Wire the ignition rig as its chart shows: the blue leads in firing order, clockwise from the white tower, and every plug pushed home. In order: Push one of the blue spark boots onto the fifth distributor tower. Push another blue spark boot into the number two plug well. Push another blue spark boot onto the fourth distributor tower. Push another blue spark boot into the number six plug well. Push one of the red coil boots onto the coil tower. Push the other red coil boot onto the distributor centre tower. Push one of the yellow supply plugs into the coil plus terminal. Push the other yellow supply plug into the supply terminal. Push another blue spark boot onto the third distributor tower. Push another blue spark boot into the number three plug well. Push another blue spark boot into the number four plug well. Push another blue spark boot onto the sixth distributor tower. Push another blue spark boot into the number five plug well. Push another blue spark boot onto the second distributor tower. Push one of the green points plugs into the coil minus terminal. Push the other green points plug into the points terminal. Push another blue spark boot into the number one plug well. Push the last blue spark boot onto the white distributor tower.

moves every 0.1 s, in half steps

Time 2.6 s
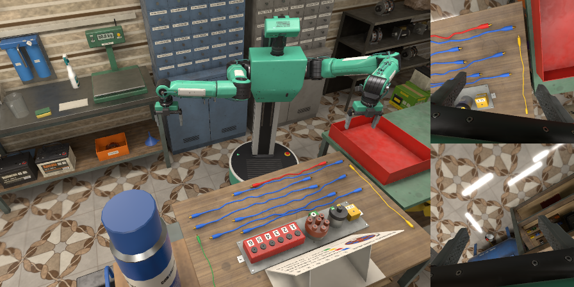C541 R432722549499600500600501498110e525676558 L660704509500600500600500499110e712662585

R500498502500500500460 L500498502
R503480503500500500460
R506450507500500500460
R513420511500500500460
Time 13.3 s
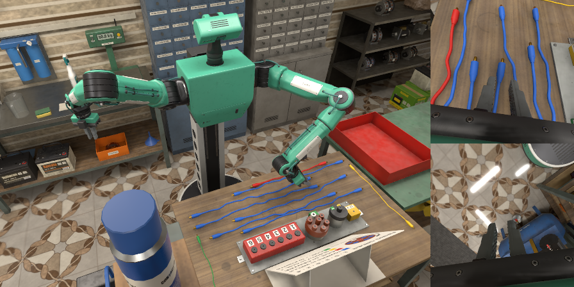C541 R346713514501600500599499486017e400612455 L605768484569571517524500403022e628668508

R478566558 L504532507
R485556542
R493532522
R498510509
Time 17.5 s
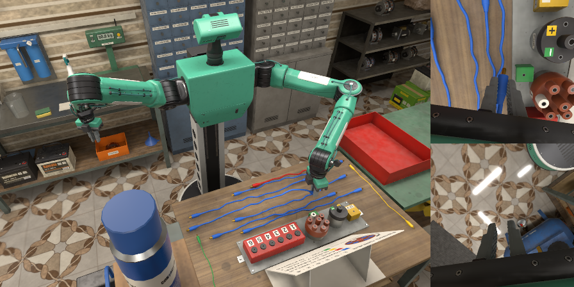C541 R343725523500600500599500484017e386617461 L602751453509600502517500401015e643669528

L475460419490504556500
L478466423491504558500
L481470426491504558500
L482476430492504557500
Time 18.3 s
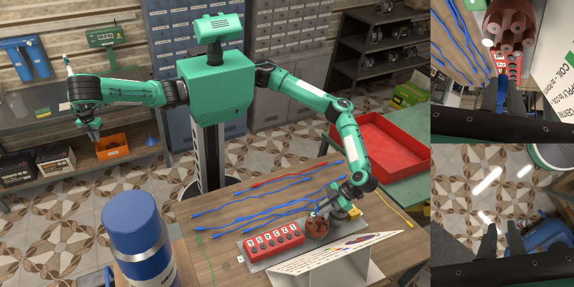C541 R343725523500600500599500484017e386617461 L594741419433574494510500401015e632686514

L496538474498500509500
L498526492
hold
L501500504
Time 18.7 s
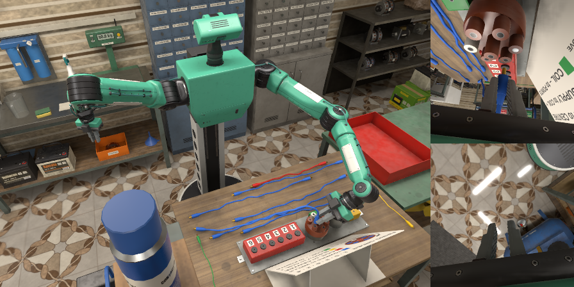C541 R342725523500600500599500484017e386617461 L594747415430571493510500401015e627690511

hold
hold
hold
hold
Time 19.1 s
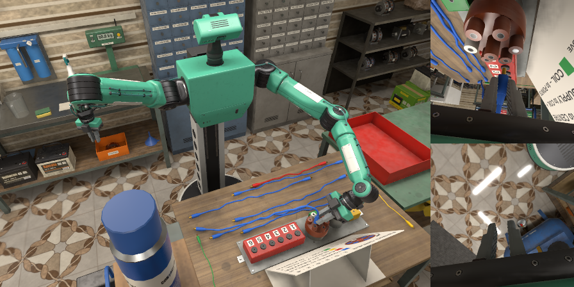C541 R343725523500600500599500484017e386617461 L594747415431572493510500401015e627690510

hold
hold
hold
hold
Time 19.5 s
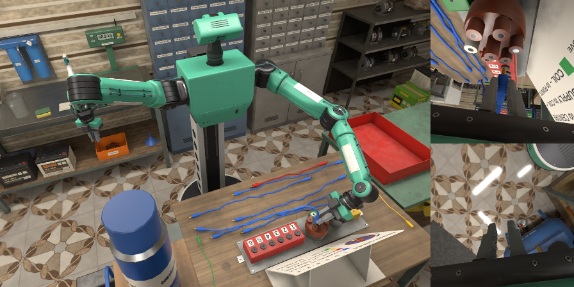C541 R343725523500600500599500484017e386617461 L594747415431572493510500400015e627690510

L503500503
L505502503
L504506501
L502508502
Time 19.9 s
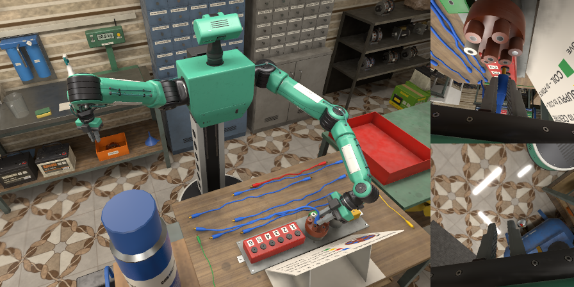C541 R343725523500600500599500484017e386617461 L594747415431572493510500400015e627691510

L501510504
L501510504
L501510504
L500510502
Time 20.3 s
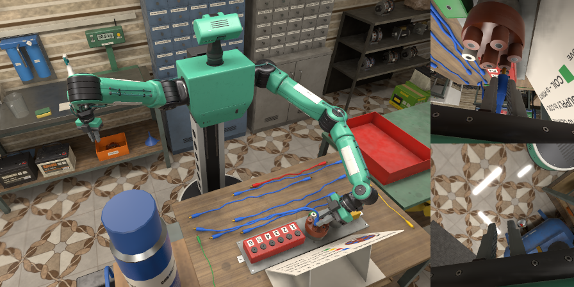C541 R343725523500600500599500484017e386617461 L594750415431572493510500400015e626692510

L500510502
L501512504
L501512504
L501516504
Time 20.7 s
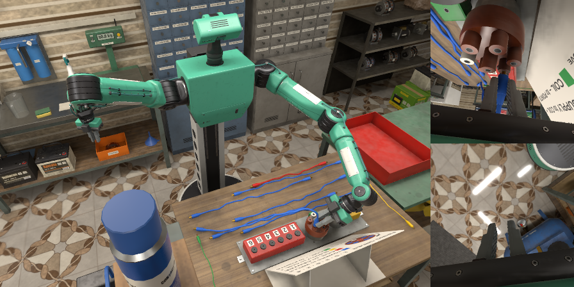C541 R342725523500600500599500484017e386617461 L594752415430571493510500401015e625693510

L498516502
L498518502
L498522502
L498522502e493504495
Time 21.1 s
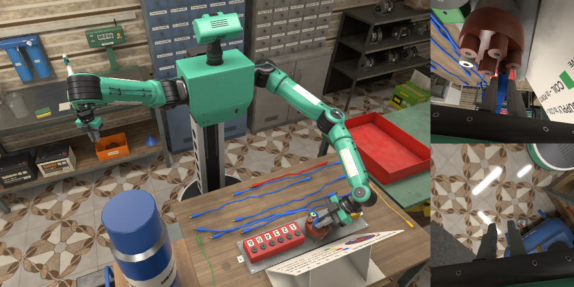C541 R342725523500600500599500484017e386617461 L594753415430571493510499401015e624694509

Le495500495
hold
hold
L499506504
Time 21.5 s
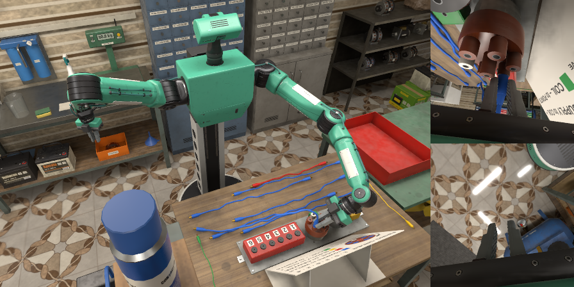C541 R342725523500600500599500484017e386617460 L594754415430571493510500401015e624694509

L499500504500500498510
L499498504500500498507
hold
hold
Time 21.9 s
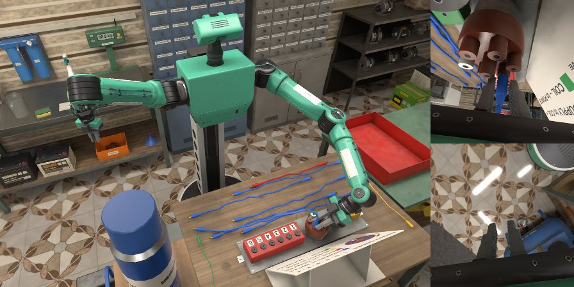C541 R343725523500600500599500484017e386617461 L594754415430571493510500401022e625693510

L501494504500500500500
L509488502
L517476504
L534456507
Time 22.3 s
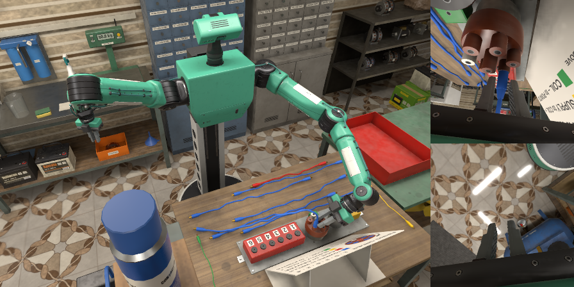C541 R342725523500600500599500484017e386617461 L596750415430571493510500401022e626692510

L544446513500498498500
L528464533502488489500e547466543
L501494557503476479500e568466575
L484508565506464472500e566468583
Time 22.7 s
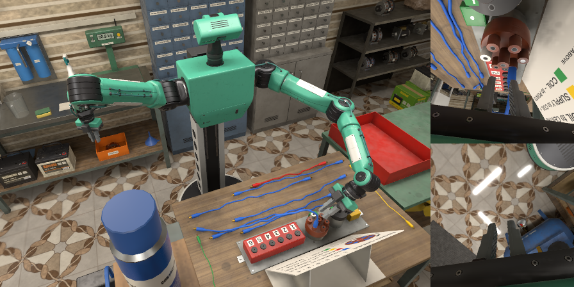C541 R343725523500600500599500484017e386617461 L601745421437577488519500402022e636686520

L474510557508458472500e548464565
L467510546510454473500
L466512539513452475500
L465512535515450476500
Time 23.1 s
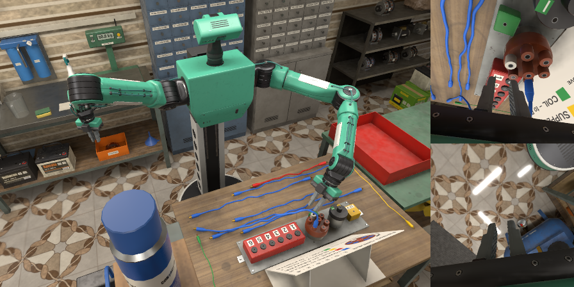C541 R343725523500600500599500484017e386617461 L593748432464590476554500416022e643677530

L462512533517450478500
L458512530520450479500
L453512529520450481500
L449512526523450483500
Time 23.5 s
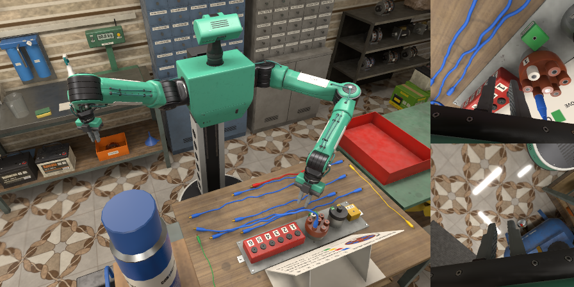C541 R343725523500600500599500484017e386617460 L585750437483596479578500437022e641671525

L446514523524450486500e459486438
L441514520524450488500e451486431
L437514519526450490500e445498430
L434514517529450491500e439510430
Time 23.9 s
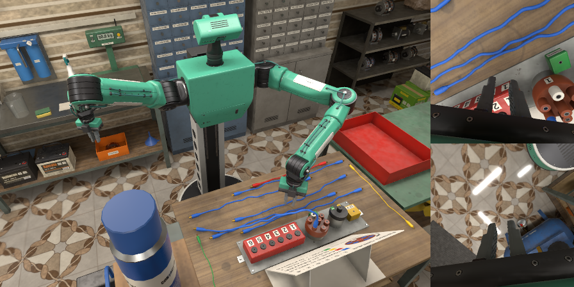C541 R342725523500600500599500484017e386617460 L571754441499600496596500474022e631669511

L431512512527450494500e435512433
L427518511528450498500e437518440
L424516507527450500500e439526448
L423514503527450502500e438530453
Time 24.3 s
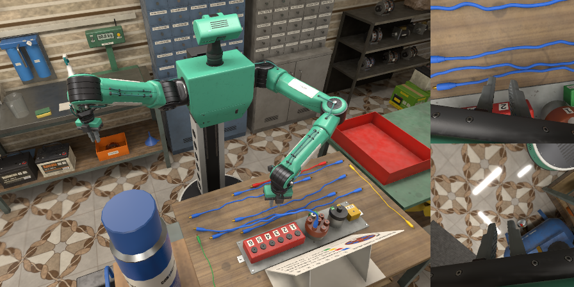C541 R342725523500600500599500484017e386617461 L555758443498599516599500510022e618672498

L420514500526450504500
L417516496527450508500
L417514494525450511500
L416514490523452513500
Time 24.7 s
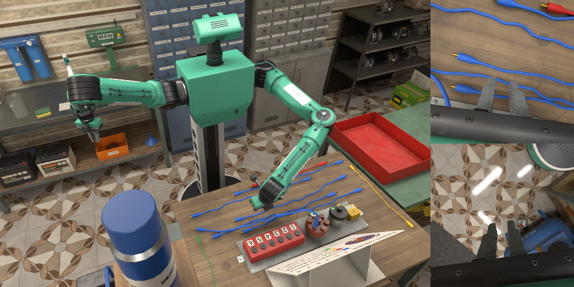C541 R342725523500600500599500484017e386617461 L540761441486594531591500542022e606680491

L415514489523452513500e446546479
L415514487522450516500e454542486
L414514485519450518500e461544492
L416514482515448521500e469550497
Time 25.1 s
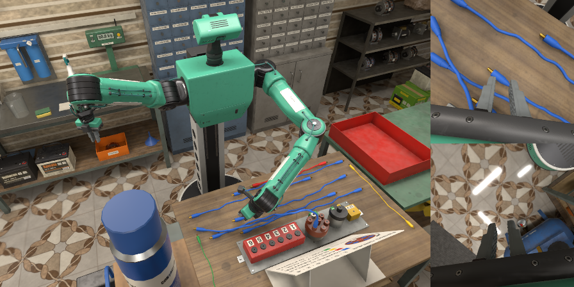C541 R342725523500600500599500484017e386617461 L521764438464586537570499571022e597690488

L416512480513448520500e471548500
L411514477511448520500e472546502
L406514474509448521500e470546503
L408516474506452517500e468542503
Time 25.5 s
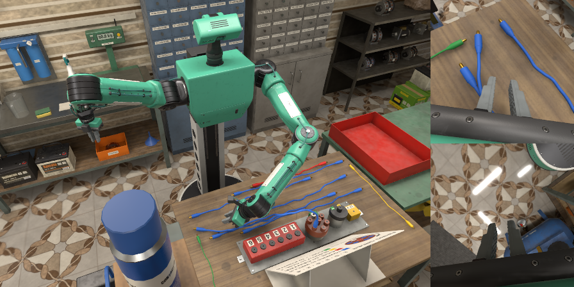C541 R342725523500600500599500484017e386617461 L500768432438575524535499594022e591699488

L414514472503458514500e463534500
L425514478500468510500e460526497
L441512483497478505500
L467508491
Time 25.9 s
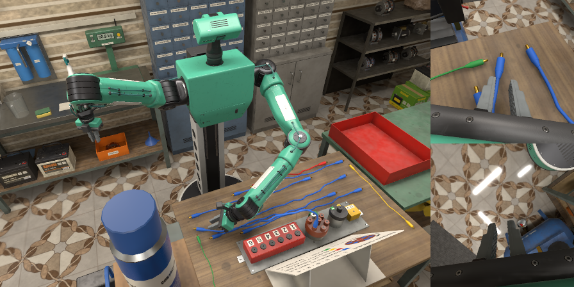C541 R342725523500600500599500484017e386616461 L485771427430571511515500599022e583704488

L489502498498496500500
hold
hold
hold
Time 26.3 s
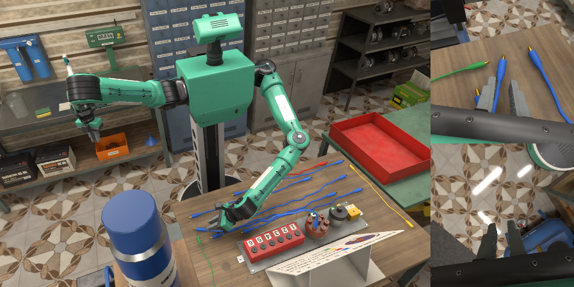C541 R343725523500600500599500484017e386616461 L485772427430571510514500599022e582705488

hold
L476504503500502500500
L456510506500504500500
L451518509
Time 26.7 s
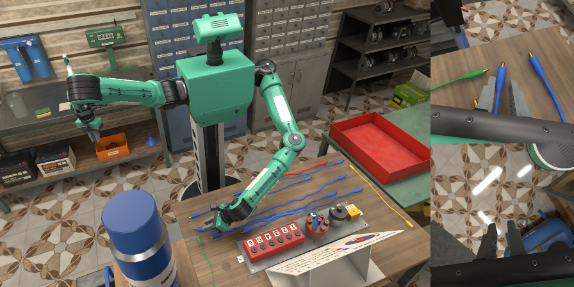C541 R343725523500600500599500484017e386616461 L480773427430571511515500599022e578706487

L464522506498502500500
L479522505498502500500
L487520505
L497516503
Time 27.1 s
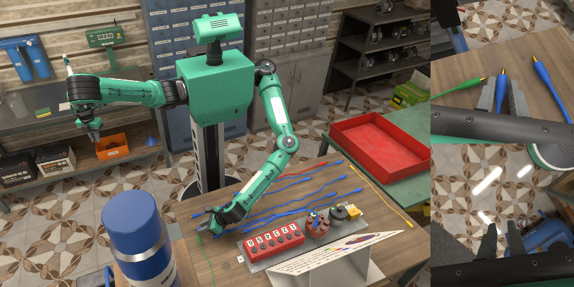C541 R343725523500600500599500484017e386616461 L474778428430571512517500599022e572709487

L498510502
L500506502
L501506504
hold
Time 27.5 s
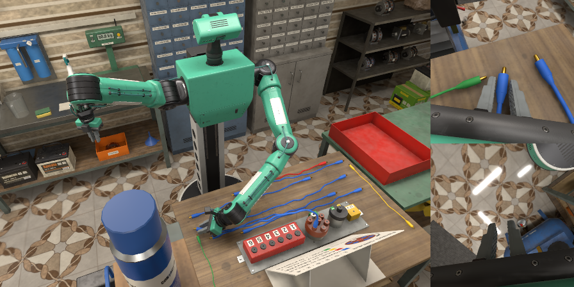C541 R342725523500600500599500484017e386616461 L474780428430571512517500599021e570711487

hold
L500502502500500500479
hold
hold
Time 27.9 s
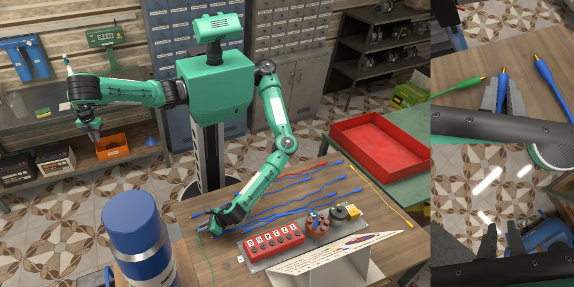C541 R343725523500600500599500484017e386616461 L474780428430570512517500599015e570711488

hold
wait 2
L517486494497500488500
L538468487494500475500e517438474
L557456481494500463500e517410465
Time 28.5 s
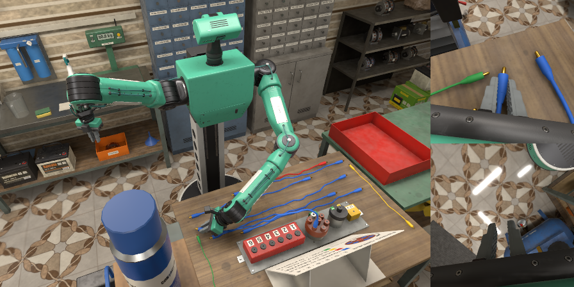C541 R342725523500600500599500484017e386616461 L477777426436576510517500599015e572705485

L567456479494500454500e507400468
L577456476492500448500e498398472
L583456477490500447500e490402474
L593456477490500447500e490406482
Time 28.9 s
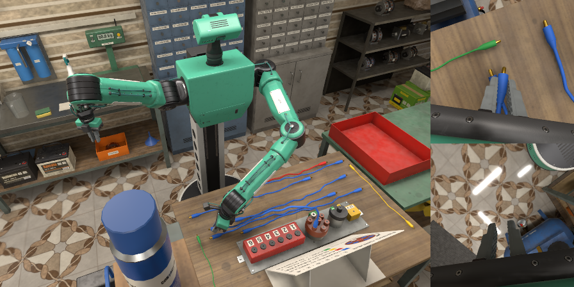C541 R342725523500600500599500484017e386617461 L491769421462592506516500599015e574684479

L602454479492500446500e487414487
L610454479492500446500e488420492
L616456480492500446500
L620456479492500446500
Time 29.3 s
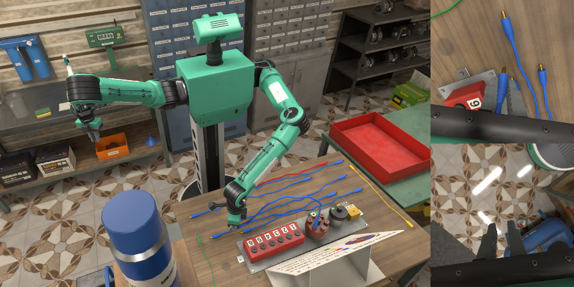C541 R342725523500600500599500484017e386616461 L516759416505600499516501599015e573666477

L623460482492500446500
L622464485492500446500e498478500
L620468487491500445500e507500503
L621476489492500446500e513520501
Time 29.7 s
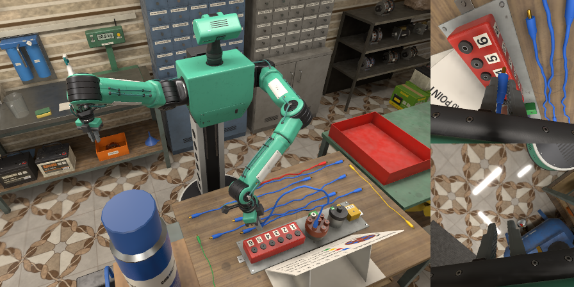C541 R342725523500600500599500484017e386616461 L541751412542590493516500599015e574660477

L617484490493500450500e513524501
L605498492493500461500e519534502
L589508496495500470500e521534503
L564526500498500482500
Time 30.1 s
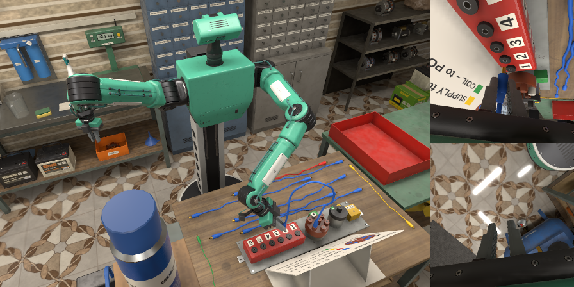C541 R343725523500600500599500484017e386617461 L563750410567574489516500599015e579665478

L537532502498500492500
L517524502
hold
hold
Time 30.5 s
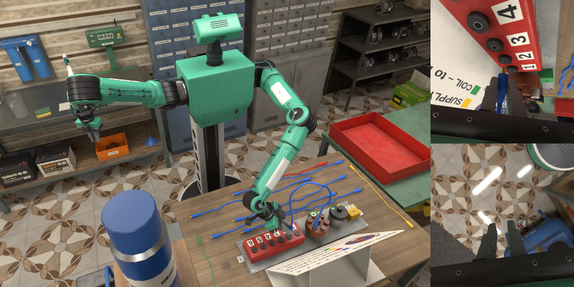C541 R342725523500600500599500484017e386617461 L568755409569571489516500599015e580668479

hold
L501498504
hold
L502500502
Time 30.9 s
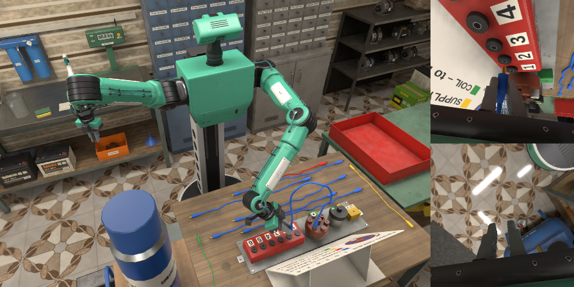C541 R342725523500600500599500484017e386617461 L568755409569571489516500599015e580668479

L502504502
L502508502
L500508502
L500508502
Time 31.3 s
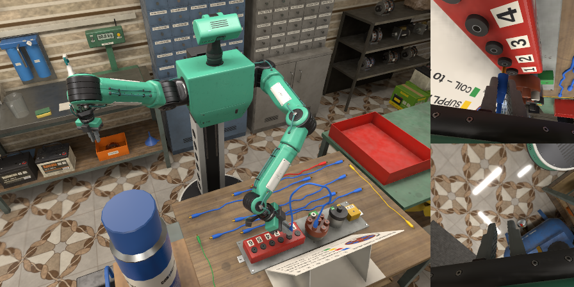C541 R342725523500600500599500484017e386617461 L568757409569571489516500599015e579670479

L501510504
L501510504e500520502
L501510504e500522502
L503510503e498520500
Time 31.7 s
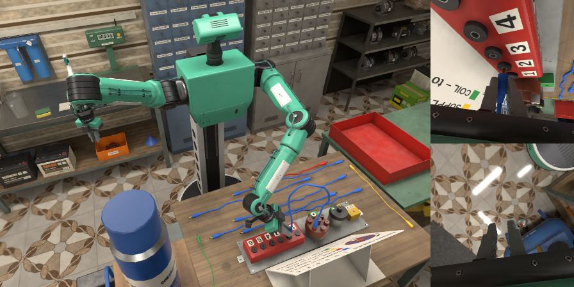C541 R342725523500600500599500484017e386616461 L568759409570571489516500599015e580673479

L501512504e498522500
L503514503
L503516503
L503516503
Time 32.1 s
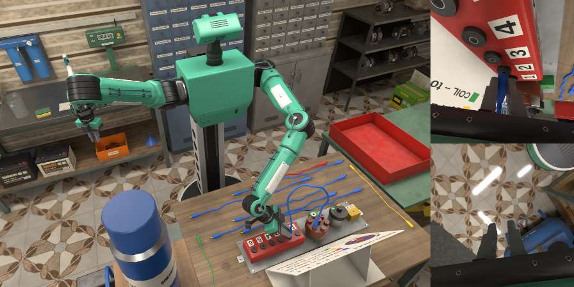C541 R342725523500600500599500484017e386617461 L568760409570571489516500599015e580675479

L503520503
L503524503
hold
hold
